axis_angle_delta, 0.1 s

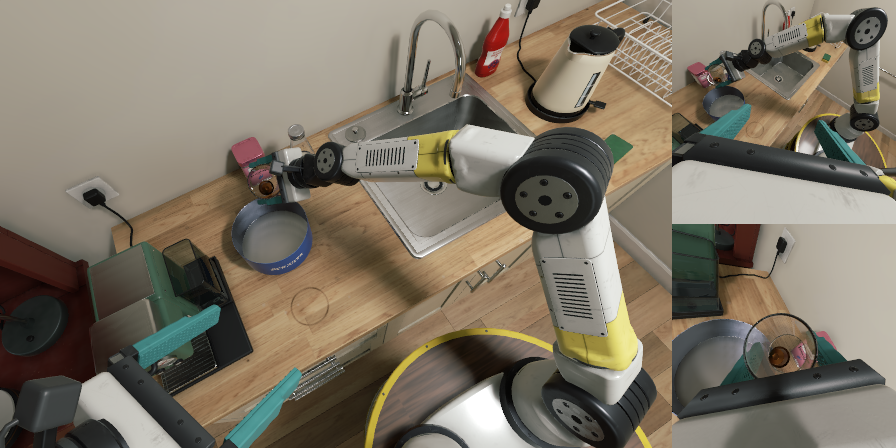R 771 171 1089, 61 55 -57, 77 -24 59, 77. L 352 272 1369, 33 -68 -66, -89 -45 2, 110. Camera 243 182 1759, 44 -15 -88, -47 -88 -8

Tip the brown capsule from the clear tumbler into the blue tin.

right position: 1.4 3.4 -1.5; rotation: -0.22 -0.84 0.49 7.7; gripper: 6.2
left position: 0.0 0.0 0.0; rotation: 0.65 -0.49 -0.58 0.1
